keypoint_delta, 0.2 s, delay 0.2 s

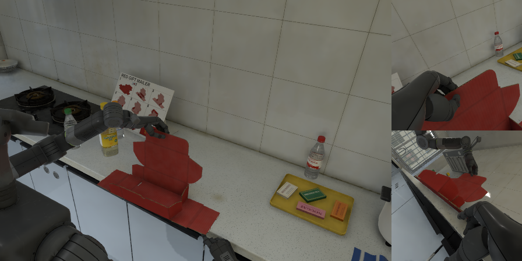R 87 950 751, -30 58 76, -42 -80 44, 65, tips 15 -9 124, 15 98 126, 6 43 74, -9 40 66, -21 39 59. L -112 649 1022, 45 89 -1, -62 31 -72, 0, tips 19 -60 115, 21 -71 125, 4 -66 124, -13 -63 121, -27 -83 110. Base. Camera 1702, 2 51 86, 100 -4 0

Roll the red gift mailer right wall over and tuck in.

R495428515503515477493517490t500500500i500506498m499500499r500500500l500500500 L502507502497500498497501498t495484488i500520494m500513495r500499500l500500500 B500500500
